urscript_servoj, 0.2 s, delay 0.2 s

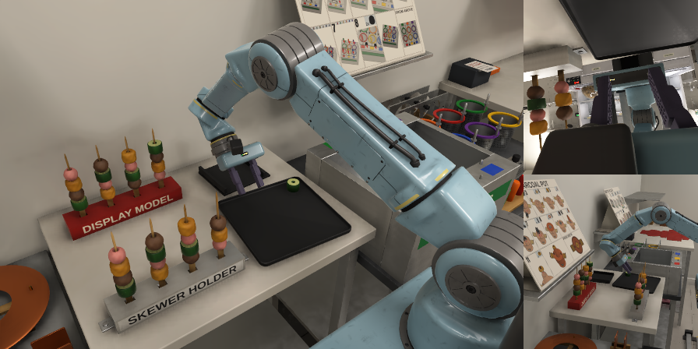R joints -13 58 -11 75 -23 108 -36, 557 73 96, -65 0 -76, 0 -100 0, 39. Torso joints 575. Base. Camera -94 481 669, 67 -47 -57, -57 -82 0
servoj([-0.2234, 1.0088, -0.1962, 1.3139, -0.3976, 1.8777, -0.6196])
rq_move(116)
set_torso([0.575])
set_base([0.000, 0.000, 0.0000])

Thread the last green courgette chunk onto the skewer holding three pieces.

servoj([-0.0842, 1.1021, -0.2362, 1.1857, -0.4733, 1.9252, -0.7781])
